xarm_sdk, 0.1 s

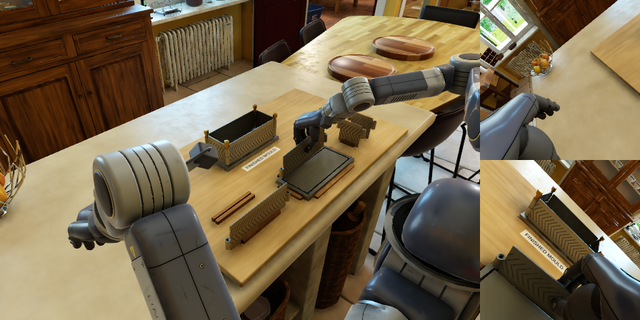R 507 -224 88, 4 -4 -100, 100 7 4, 0, tips 15 39 124, 21 53 125, 4 52 126, -12 51 121, -27 52 109. L 419 403 269, 0 0 -100, -100 0 0, 96, tips 15 12 123, 21 -106 124, 4 -106 125, -13 -107 122, -28 -104 102. Base. Camera 81 538 677, 54 -60 -60, -75 -66 -1
right.set_servo_cartesian([507.2, -224.3, 88.0, 177.8, 2.3, 93.8])
right.set_gripper_position(0)
right.move_thumb(15.2, 38.8, 124.1)
right.move_index(20.6, 53.4, 124.8)
right.move_middle(3.6, 52.0, 125.5)
right.move_ring(-12.0, 51.3, 121.2)
right.move_little(-27.0, 52.1, 108.7)
left.set_servo_cartesian([419.2, 402.9, 269.1, 179.8, 0.1, -90.0])
left.set_gripper_position(850)
left.move_thumb(15.0, 12.0, 123.1)
left.move_index(21.1, -105.6, 124.2)
left.move_middle(4.0, -106.2, 125.3)
left.move_ring(-12.5, -106.9, 121.5)
left.move_little(-28.1, -104.4, 102.2)
base.move(0.0, 0.0, 0.0)

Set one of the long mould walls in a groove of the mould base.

right.set_servo_cartesian([507.1, -224.6, 85.7, 177.3, 2.2, 94.0])
right.move_thumb(14.7, 46.9, 121.3)
right.move_index(20.2, 48.5, 123.1)
right.move_middle(4.0, 49.7, 123.5)
right.move_ring(-12.0, 50.9, 121.1)
right.move_little(-27.1, 52.1, 108.7)
left.set_servo_cartesian([419.1, 402.9, 269.1, 179.9, 0.0, -90.0])
base.move(-0.1, 0.0, 0.0)
